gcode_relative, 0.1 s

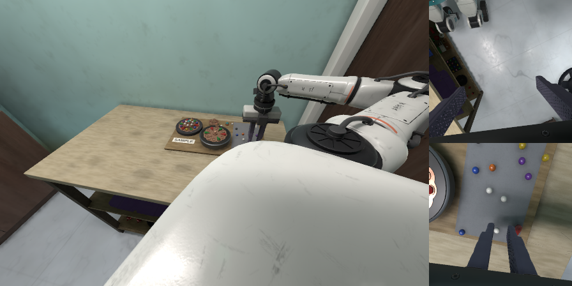R 185 -556 59, 1 0 -100, -91 -42 -1, 24. L 417 308 455, 0 0 -100, 0 100 0, 128. Base. Head -61 43. Camera 110 -72 483, 36 -64 -68, -87 -49 0

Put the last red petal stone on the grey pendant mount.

T1 G91 G1 X-9.3 Y-3.9 Z-3.8 A-0.2 B0.1 C-0.4 S23.8
